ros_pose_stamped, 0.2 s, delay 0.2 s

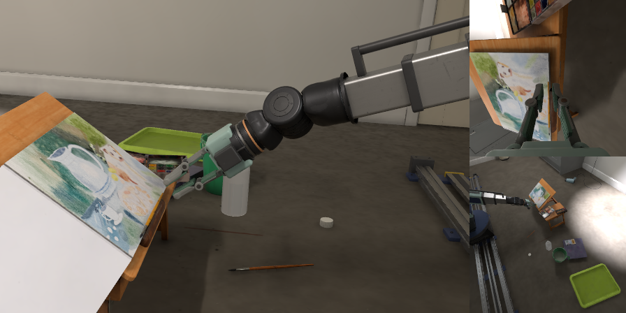R 775 -145 251, 79 1 -61, -61 -1 -79, 16. Base. Camera 645 830 614, 3 -95 -30, -100 -6 7
pose: {position: {x: 0.7748, y: -0.1452, z: 0.2513}, orientation: {x: -0.638, y: 0.632, z: -0.310, w: 0.312}}
gripper: {position: 0.0160}
base: {forward: 0.0000, left: 0.0000, turn_left: 0.000}

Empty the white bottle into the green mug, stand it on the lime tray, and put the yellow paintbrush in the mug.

pose: {position: {x: 0.7839, y: -0.1455, z: 0.2430}, orientation: {x: -0.639, y: 0.632, z: -0.309, w: 0.311}}
